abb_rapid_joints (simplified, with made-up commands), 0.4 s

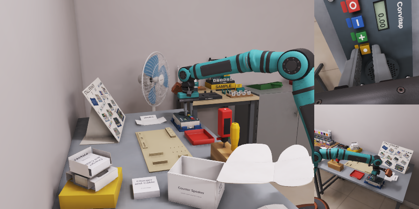R joints 58 17 86 0 77 36, 463 -650 68, 0 0 -100, 100 -7 0, 18. Camera 998 720 515, -24 -94 -26, -96 26 -4
MoveAbsJ [58.2,17.0,86.0,0.0,76.8,36.0], v10, fine, tool0;
g_MoveTo 18.3;

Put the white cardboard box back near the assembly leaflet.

MoveAbsJ [55.8,13.5,83.4,-0.1,83.0,34.7], v200, fine, tool0;
